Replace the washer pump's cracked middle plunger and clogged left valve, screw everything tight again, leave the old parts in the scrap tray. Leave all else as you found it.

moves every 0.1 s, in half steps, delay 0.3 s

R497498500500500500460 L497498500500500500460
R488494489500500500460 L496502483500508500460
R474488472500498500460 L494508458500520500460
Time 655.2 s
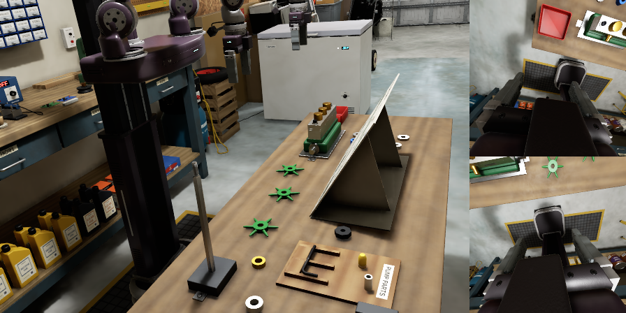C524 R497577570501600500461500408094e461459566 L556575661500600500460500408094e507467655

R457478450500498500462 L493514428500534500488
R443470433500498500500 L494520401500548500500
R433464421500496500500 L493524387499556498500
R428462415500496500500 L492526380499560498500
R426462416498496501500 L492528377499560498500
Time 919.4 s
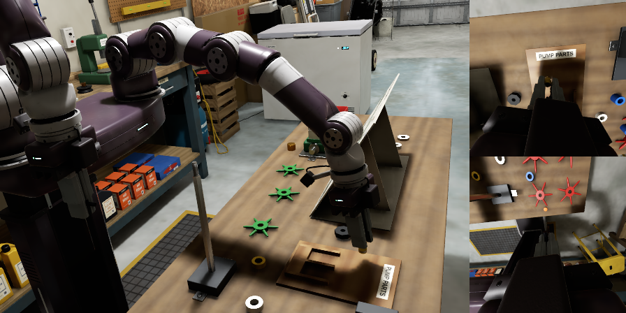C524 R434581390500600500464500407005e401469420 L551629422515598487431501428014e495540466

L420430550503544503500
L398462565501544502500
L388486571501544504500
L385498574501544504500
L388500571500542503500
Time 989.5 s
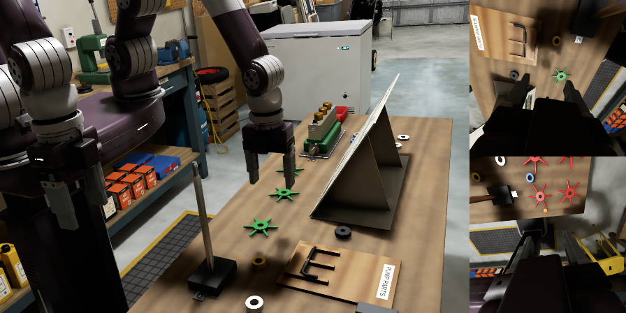C524 R435581390500600500464500407060e401470418 L510606447500600500410500545070e477493474

hold
hold
hold
hold
hold
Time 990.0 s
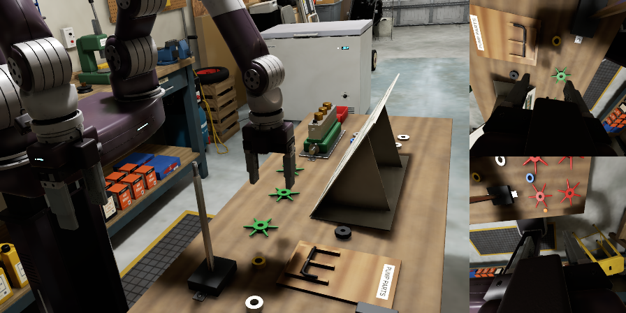C524 R435581390500600500464500407060e401470419 L510606447500600500410500545070e477493474

hold
hold
hold
hold
hold
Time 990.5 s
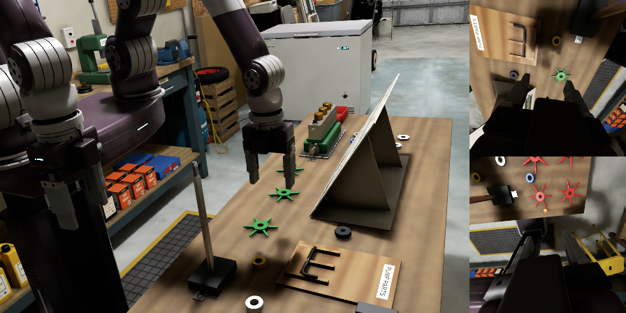C524 R435581390500600500464500407060e401470419 L510606447500600500410500545070e477493474

done
